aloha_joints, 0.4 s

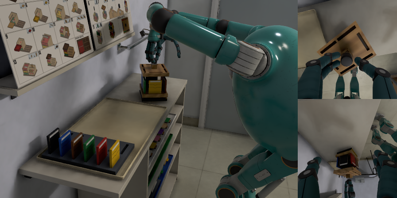R joints 101 59 -55 55 116 -96 -172, 619 -221 173, -14 55 -82, -97 -23 1, 126, tips 0 -75 146, 12 74 147, -12 74 147. L joints 132 40 -88 74 -70 89 -30, 563 21 208, 0 0 -100, -2 -100 0, 34, tips 0 26 145, 12 -25 147, -12 -25 147. Torso joints 384. Base. Camera -140 1273 611, 46 -79 -40, -86 -51 3
[2.296, 0.704, -1.531, 1.289, -1.226, 1.549, -0.529, 0.27, 0.000, 0.026, 0.145, 0.012, -0.025, 0.147, -0.012, -0.025, 0.147, 1.755, 1.038, -0.966, 0.955, 2.029, -1.671, -3.000, 1.00, 0.000, -0.075, 0.146, 0.012, 0.074, 0.147, -0.012, 0.074, 0.147, 0.384, 0.000, 0.000, 0.000]

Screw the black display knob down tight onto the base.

[2.354, 0.703, -1.632, 1.289, -1.156, 1.492, 0.345, 0.27, 0.000, 0.027, 0.146, 0.012, -0.025, 0.147, -0.012, -0.025, 0.147, 1.756, 1.037, -0.966, 0.954, 2.028, -1.671, -3.000, 1.00, 0.000, -0.075, 0.146, 0.012, 0.074, 0.147, -0.012, 0.074, 0.147, 0.384, 0.000, 0.000, 0.000]
